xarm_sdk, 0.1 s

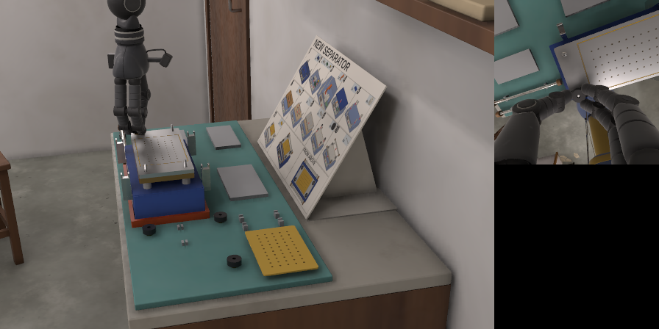R 577 121 136, -1 0 -100, -33 -94 0, 13, tips 0 -18 176, 15 17 178, -15 17 178. Base. Camera 577 -1286 650, 15 90 -41, 98 -18 -2
arm.set_servo_cartesian([577.3, 121.2, 136.1, 179.9, 0.3, -19.2])
arm.set_gripper_position(72)
arm.move_thumb(0.0, -18.2, 176.0)
arm.move_index(15.2, 17.2, 177.7)
arm.move_middle(-15.2, 17.3, 177.8)
base.move(0.0, 0.0, 0.0)

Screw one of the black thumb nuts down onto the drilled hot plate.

arm.set_servo_cartesian([578.4, 120.1, 135.1, 179.5, 0.1, -44.7])
arm.set_gripper_position(2)
arm.move_thumb(0.0, -11.3, 174.0)
arm.move_index(15.2, 11.7, 175.8)
arm.move_middle(-15.2, 11.0, 175.8)
